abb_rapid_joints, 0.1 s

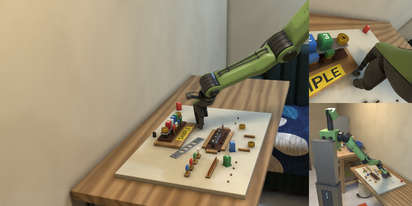R joints 6 37 54 -69 100, 339 -589 855, 0 0 -100, -29 -96 0, 15, tips 15 26 125, 15 68 125, 7 44 75, -10 40 66. Torso joints 899. Base. Camera 1111 681 1491, -39 -86 -34, -90 43 -5
MoveAbsJ [6.0,36.6,54.2,-69.4,99.9], vmax, fine, tool0;
g_MoveTo 15.0;
Set_thumb [14.9,25.9,124.6];
Set_index [15.0,67.7,125.1];
Set_middle [6.6,44.0,74.6];
Set_ring [-10.0,40.4,65.9];
Set_torso [898.6];
Set_base [0.0,0.0,0.0];

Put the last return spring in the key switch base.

MoveAbsJ [6.4,36.5,53.9,-69.3,99.8], vmax, fine, tool0;
g_MoveTo 14.5;
Set_thumb [15.0,25.8,124.6];
Set_index [15.1,67.2,125.0];
Set_ring [-9.9,40.5,65.5];
